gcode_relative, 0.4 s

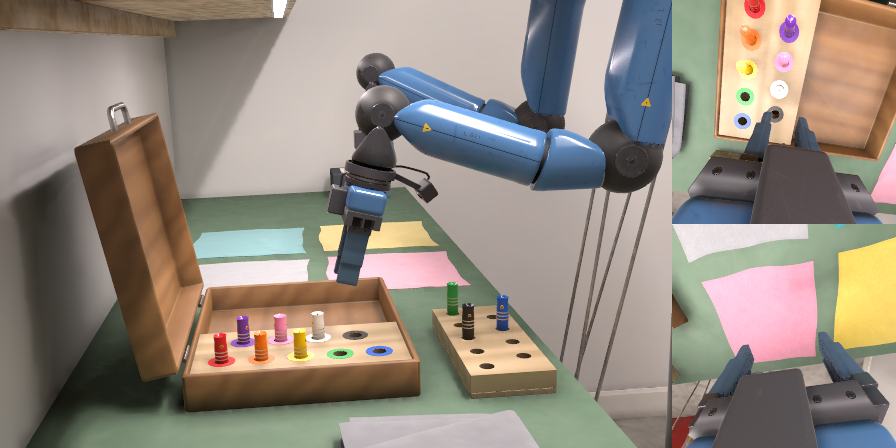R 398 -340 160, 0 0 -100, 1 -100 0, 94. L 505 151 134, 26 0 -97, 0 -100 0, 36. Base. Camera 583 1243 449, -6 -97 -22, -100 7 -4

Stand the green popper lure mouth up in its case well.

T2 G91 G1 X-69.4 Y-41.8 Z2.0
